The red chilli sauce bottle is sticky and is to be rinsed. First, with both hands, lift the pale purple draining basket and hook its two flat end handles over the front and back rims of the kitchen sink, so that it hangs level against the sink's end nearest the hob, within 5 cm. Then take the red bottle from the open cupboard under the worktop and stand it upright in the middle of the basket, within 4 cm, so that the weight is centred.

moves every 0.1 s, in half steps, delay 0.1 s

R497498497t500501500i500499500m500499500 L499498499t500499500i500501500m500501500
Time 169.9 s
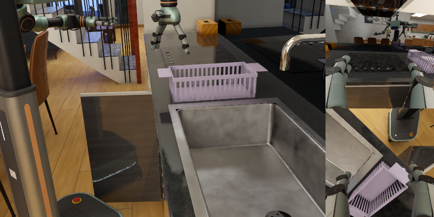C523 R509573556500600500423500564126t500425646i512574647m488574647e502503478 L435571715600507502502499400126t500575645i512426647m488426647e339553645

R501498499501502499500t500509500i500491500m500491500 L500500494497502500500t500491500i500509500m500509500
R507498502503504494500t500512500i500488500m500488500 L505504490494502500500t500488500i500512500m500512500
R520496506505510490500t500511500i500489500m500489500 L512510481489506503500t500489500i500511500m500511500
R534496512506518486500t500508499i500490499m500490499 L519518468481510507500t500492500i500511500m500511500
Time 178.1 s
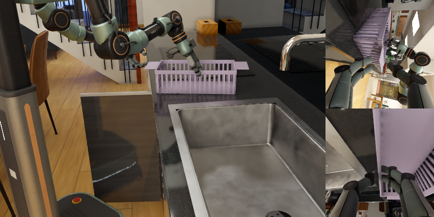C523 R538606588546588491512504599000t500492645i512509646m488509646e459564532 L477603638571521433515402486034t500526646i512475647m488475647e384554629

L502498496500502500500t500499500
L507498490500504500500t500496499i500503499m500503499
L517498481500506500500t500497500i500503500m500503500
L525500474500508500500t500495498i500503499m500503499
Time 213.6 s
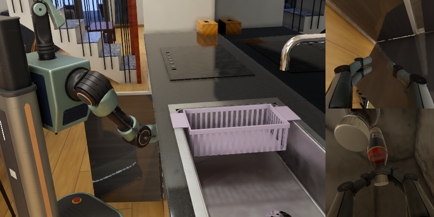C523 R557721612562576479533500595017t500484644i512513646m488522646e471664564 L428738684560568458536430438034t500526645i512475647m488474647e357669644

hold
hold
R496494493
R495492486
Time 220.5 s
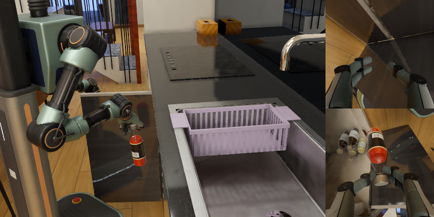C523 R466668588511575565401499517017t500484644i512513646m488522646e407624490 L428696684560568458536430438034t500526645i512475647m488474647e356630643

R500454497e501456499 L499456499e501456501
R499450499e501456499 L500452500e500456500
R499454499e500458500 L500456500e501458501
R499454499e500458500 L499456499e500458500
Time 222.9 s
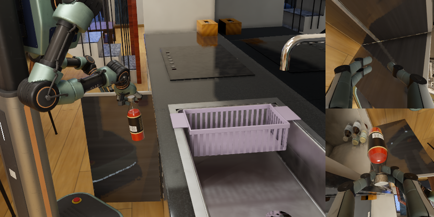C523 R466635588511575565402499517017t500484644i512513646m488522646e407590490 L428663684560568458536430438034t500526645i512475647m488474647e356596644

R499452499e500458500 L499454499e500458500
R499454499e500458500 L499456499e501456501
R500454497e501456499 L500456500e501456501
R499452496e501458499 L501454499e501458501
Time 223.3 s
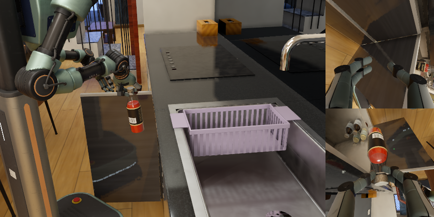C523 R466624588511575565402499517017t500484644i512513646m488522646e407579490 L428652684560568458536430438034t500526645i512475647m488474647e356585643

R499454496e501458499 L500456497e500458500
R497458497e500458500 L499458499e501458501
R499456499e500460500 L499456499e500458500
R499454499e500460500 L499456499e500458500
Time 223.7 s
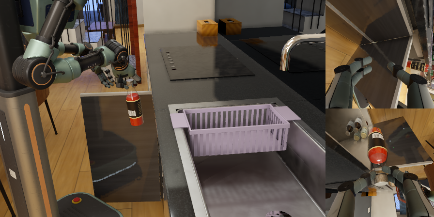C523 R466616588511575565401499517017t500484644i512513646m488522646e407572490 L428644684560568458536430438034t500526645i512475647m488474647e356578643

R500454497e501458499 L499458499e500458500
R500456497e501458499 L499458499e501458501
R499454499e501458499 L499454499e500458500
R499454499e500458500 L500456497e501458501
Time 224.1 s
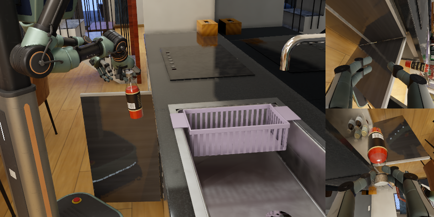C523 R466608588511575565402499517017t500484644i512513646m488522646e407564490 L428636684560568458536430438034t500526645i512475647m488474647e356570643

R497452497e500456500 L499456499e501456501
R499452496e501456499 L499454499e501456501
R500454497e501458499 L499454499e500458500
R500454497e501458499 L500456497e500458500
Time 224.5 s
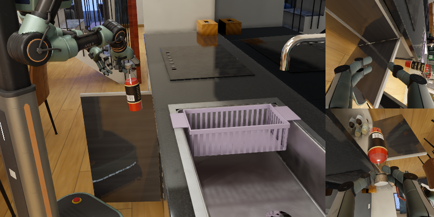C523 R466599588511575565402499517017t500484644i512513646m488522646e407555490 L428626684560568458536430438034t500526645i512475647m488474647e356561643

R499456499e500458500 L500460497e503458500
R497456497e500458500 L499458499e501458501
R497454497e500458500 L499454499e500458500
R499456496e501460499 L499456499e500460500
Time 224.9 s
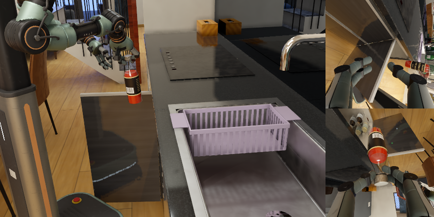C523 R466590588511575565401499517017t500484644i512512646m488522646e407546490 L428618684560568458536430438034t500526645i512475647m488474647e356552643

R500456497e501460499 L499458499e501458501
R500458497e501460499 L499462499e504456502
R499466499e500460500 L499468499e506456503
R499474499e500466500 L500476497e506464503
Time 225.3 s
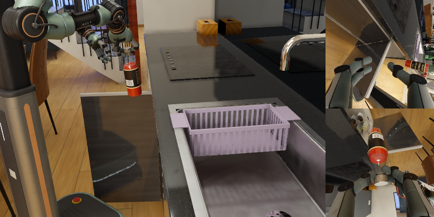C523 R466582588511575565402499517017t500484644i512512646m488522646e407537490 L428610684560568458536430438034t500526645i512475647m488474647e356544643

Re500482500 L500486497e504480502
hold
R499494496
hold
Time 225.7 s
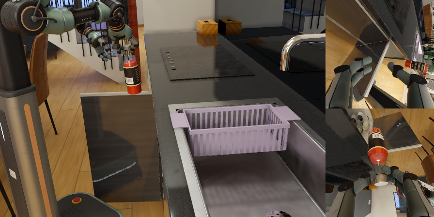C523 R466580588511575565402499517017t500484644i512512646m488522646e407533490 L428608684560568458536430438034t500526645i512475647m488474647e357539644

hold
hold
R506492500501502499500
R517488503501506499500
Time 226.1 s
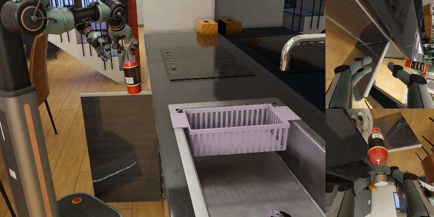C523 R466580588511575565402499517017t500484644i512513646m488522646e407533489 L428608684560568458536430438034t500526645i512475647m488474647e357539644

R535482508501512499500
R552476511500516500500
R569468512500522500500
R578464509501526499500
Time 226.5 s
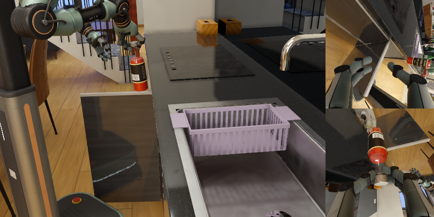C523 R475577590517575563404499526017t500484645i512513646m488522646e414536490 L428608684560568458536430438034t500526645i512475647m488474647e357539644

R578468503500528497500
R578470498500532497500
R574472491501534499500
R568476485501534499500
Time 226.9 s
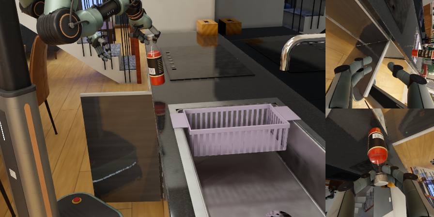C523 R492571591530575558411500546017t500484645i512512646m488522646e430541490 L428608684560568458536430438034t500526645i512475647m488474647e357539644

R568480479500534500500
R569480474499536499500
R567482469500538497500
R566484465501538499500
